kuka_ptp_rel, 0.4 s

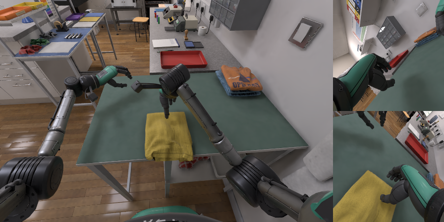R joints 32 6 -33 108 5 -102 32, 478 -37 966, -11 -1 -99, 99 4 -11, 58, tips 15 10 125, 21 83 125, 4 83 126, -12 84 121, -28 85 109. L joints 41 15 -6 59 91 -57 -77, 670 138 981, 43 -56 -71, -43 56 -71, 30, tips 15 -24 124, 21 -69 126, 4 -69 126, -13 -70 121, -28 -71 109. Torso joints 319. Base. Head -5 45. Camera 105 -7 1373, 67 -6 -74, -9 -100 0

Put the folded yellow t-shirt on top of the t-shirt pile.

R: PTP_REL {A1 2.16, A2 5.41, A3 -5.36, A4 -2.26, A5 5.32, A6 3.62, A7 6.42}
L: PTP_REL {A1 0.02, A2 0.00, A3 0.01, A4 -0.15, A5 0.08, A6 -0.02, A7 -0.13}
L: GRIP(30.0)
